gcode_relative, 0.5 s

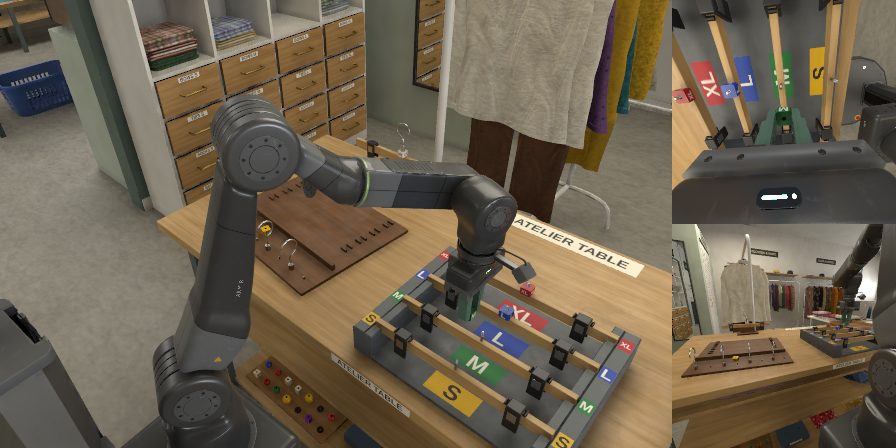R 463 -292 141, 0 1 -100, -100 8 0, 21. Base. Camera -178 -564 834, 59 54 -59, 65 -76 -5

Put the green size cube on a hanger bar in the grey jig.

G91 G1 X-0.2 Y-31.3 Z-9.9 A0.2 B0.1 C0.7 S0.2
